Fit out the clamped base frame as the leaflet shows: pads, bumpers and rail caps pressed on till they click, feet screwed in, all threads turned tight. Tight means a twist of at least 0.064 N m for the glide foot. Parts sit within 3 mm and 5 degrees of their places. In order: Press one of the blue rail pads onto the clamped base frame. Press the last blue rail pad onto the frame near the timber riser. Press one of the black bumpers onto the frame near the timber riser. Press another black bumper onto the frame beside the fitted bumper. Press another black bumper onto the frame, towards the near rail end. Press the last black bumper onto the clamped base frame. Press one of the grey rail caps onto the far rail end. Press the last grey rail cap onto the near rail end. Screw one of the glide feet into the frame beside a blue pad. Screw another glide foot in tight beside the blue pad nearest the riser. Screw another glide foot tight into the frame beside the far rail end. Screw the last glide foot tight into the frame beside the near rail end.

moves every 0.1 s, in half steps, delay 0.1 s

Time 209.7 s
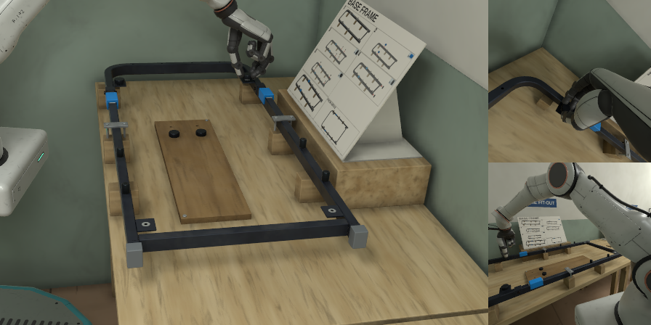C527 R512666710499600499596501526016t521548676i534586678m509583678r486561579l469560572e407576629

R498502498498538498500
R498502498498516498500
hold
hold
R498496496
R498490496
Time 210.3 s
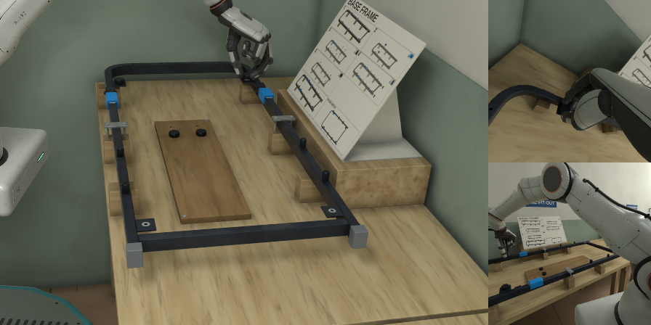C527 R512666710500600499600500503016t521547676i534585678m509583677r486561579l469560572e406579633

R498488498
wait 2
R498496498500500500500t501507498i499495498m500496498
R496502498t500499500i500499500m500499500
R496504498i500501500m500501500
R493504492t500499500i500502500m500502500
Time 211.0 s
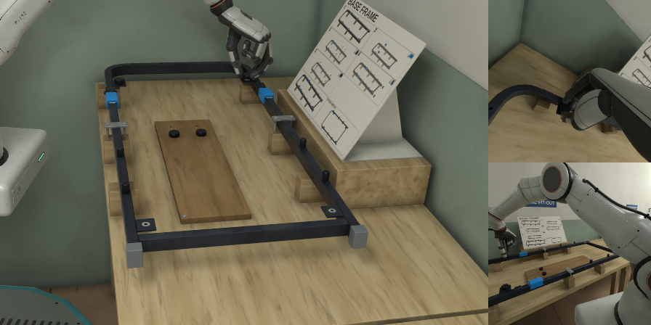C527 R512666710500600499600500503018t521546676i534587678m509584678r486561579l469560572e406579633

R480504463500498500500t500498500i500502500m500502500
R474500440500496500500t500497500i499502500m500503500
R507500459500496500500t500495500i498499498m500506500r500498505l501497503
R547502509500496500500i498497498l500498504
R542502561498496502500i500500499r500496506l501497508
